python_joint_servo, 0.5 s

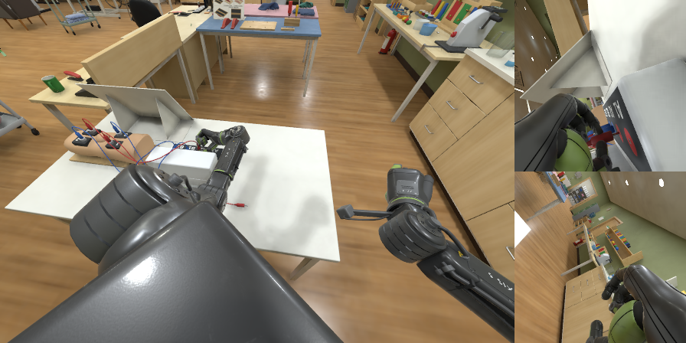R joints 65 27 -83 121 -1 -87 55, 509 -24 251, 60 -17 -78, 75 46 48, 18, tips 17 24 107, 17 70 107, 6 44 74, -10 41 65, -21 39 60. L joints 20 20 25 68 -61 -93 12, 285 641 82, -85 29 -43, -32 -95 0, 1, tips 17 -34 106, 18 -56 109, 7 -45 63, -10 -43 56, -22 -41 51. Torso joints 469. Base. Head 45 52. Camera 76 55 651, 43 44 -79, 71 -71 0
right.servo_j([1.142, 0.465, -1.446, 2.120, -0.016, -1.512, 0.960])
right.gripper.move(0.018)
right.move_thumb(0.017, 0.024, 0.107)
right.move_index(0.017, 0.070, 0.107)
right.move_middle(0.006, 0.044, 0.074)
right.move_ring(-0.010, 0.041, 0.065)
right.move_little(-0.021, 0.039, 0.060)
left.servo_j([0.349, 0.353, 0.442, 1.186, -1.073, -1.618, 0.207])
left.gripper.move(0.001)
left.move_thumb(0.017, -0.034, 0.106)
left.move_index(0.018, -0.056, 0.109)
left.move_middle(0.007, -0.045, 0.063)
left.move_ring(-0.010, -0.043, 0.056)
left.move_little(-0.022, -0.041, 0.051)
torso.move(0.469)
base.move(0.000, 0.000, 0.000)
head.move(0.787, 0.907)

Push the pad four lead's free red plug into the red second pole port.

right.servo_j([1.143, 0.463, -1.445, 2.118, -0.015, -1.511, 0.960])
right.gripper.move(0.019)
right.move_thumb(0.017, 0.023, 0.107)
right.move_ring(-0.010, 0.041, 0.066)
right.move_little(-0.022, 0.039, 0.060)
left.servo_j([0.346, 0.346, 0.438, 1.159, -1.075, -1.608, 0.237])
left.move_thumb(0.021, -0.058, 0.090)
left.move_index(0.024, -0.032, 0.090)
left.move_ring(-0.010, -0.044, 0.055)
left.move_little(-0.021, -0.040, 0.052)
head.move(0.785, 0.907)
